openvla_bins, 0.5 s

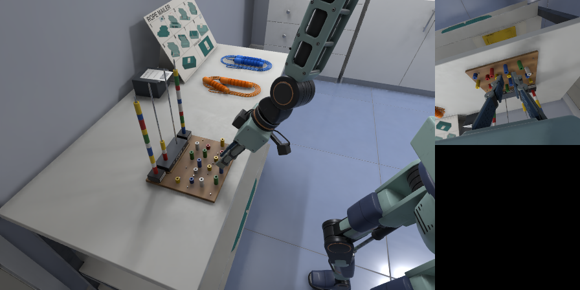R 21 36 709, -46 51 73, -35 65 -67, 23. Camera 1379, -1 -72 -70

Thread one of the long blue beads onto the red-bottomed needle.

122 142 145 128 128 128 43
